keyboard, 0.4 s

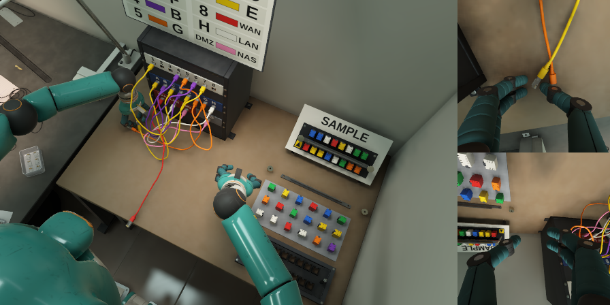R 62 974 400, 15 77 62, -97 -1 24, 42, tips 0 -30 146, 12 29 147, -12 29 147. L -283 1154 673, -1 100 0, -67 -1 -74, 19, tips 0 18 145, 12 -18 147, -12 -18 147. Base. Camera 1171, 3 90 43, 100 -3 0

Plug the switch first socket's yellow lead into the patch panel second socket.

R> x1 L> a2 f1 s1 q1 x9 thumb 0 -4 0 index 0 5 0 middle 0 5 0
